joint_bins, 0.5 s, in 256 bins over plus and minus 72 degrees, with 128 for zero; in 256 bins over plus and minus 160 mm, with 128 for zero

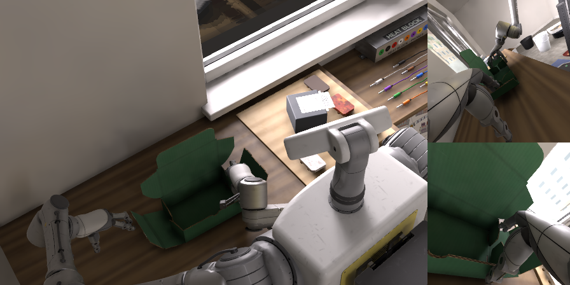R joints 16 13 -54 105 -30 -94 79, 541 -86 840, 22 -9 -97, 88 -40 24, 104, tips 9 -8 133, 26 114 134, 7 113 135, -11 44 71. L joints 45 57 -48 75 124 -73 -86, 611 308 891, -3 -26 -97, 9 96 -26, 99, tips 9 8 134, 24 -109 136, 6 -105 136, -11 -43 72. Torso joints 797. Base. Camera -392 584 2383, 55 -36 -75, -62 -78 -8

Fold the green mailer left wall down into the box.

128 128 128 128 128 128 128 223 128 128 128 128 129 127 128 128 128 128 128 128 128 127 126 129 124 130 129 222 129 122 128 128 133 128 128 136 128 128 128 128 128 128 128 128
